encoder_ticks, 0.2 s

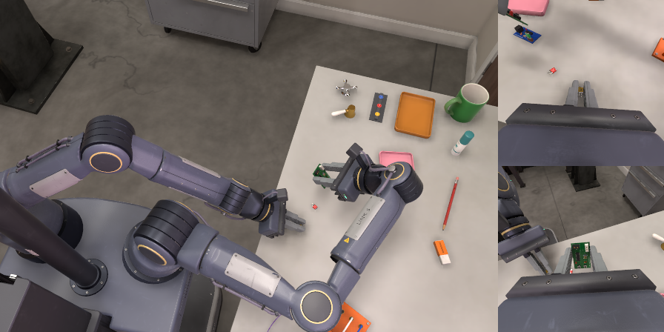R joints -72 -71 -73 78 137 -99 -87, 307 -522 126, 33 68 -65, 92 -39 5, 34. L joints -72 82 4 70 127 2 38, 206 -487 15, 6 -76 -64, -100 -8 0, 10. Torso joints 513. Camera -213 -441 1055, 48 10 -87, 18 -98 -1
1224,1241,1222,2941,3610,921,1056,34,1231,2982,2094,2839,3495,2074,2485,10,513

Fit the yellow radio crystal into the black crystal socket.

1224,1241,1222,2941,3610,921,1056,0,1248,2966,2121,2846,3480,2056,2477,8,513
